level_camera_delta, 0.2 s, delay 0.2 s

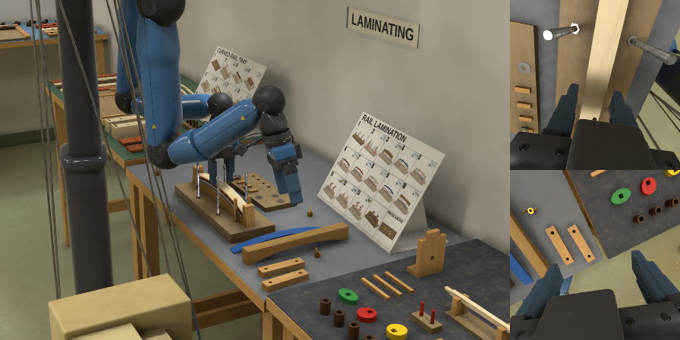R 87 687 1627, 23 97 -11, 23 -16 -96, 94. L -92 824 2063, 1 100 0, -88 1 -47, 44. Base. Camera 935, 0 36 93, 100 -1 0

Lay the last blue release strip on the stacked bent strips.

R506538574507493511452 L497443544500495501500 B500500500
